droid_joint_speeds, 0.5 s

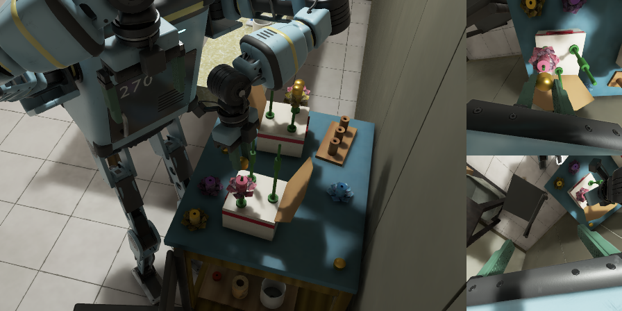R joints 143 33 -85 88 -56 115 -116, 395 -174 559, 0 0 -100, 0 100 0, 110. L joints 119 19 -101 114 90 -82 108, 396 38 256, 18 4 -98, -24 97 -1, 28. Torso joints 491. Base. Camera 918 -438 1055, -51 44 -74, 64 77 1

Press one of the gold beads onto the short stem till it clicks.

[0.00, 0.00, 0.00, 0.00, 0.00, 0.00, 0.00, 0.00, -0.10, -0.04, -0.09, 0.00, -0.19, 0.07, 0.07, 0.83, 0.000, 0.000, 0.000, 0.000]
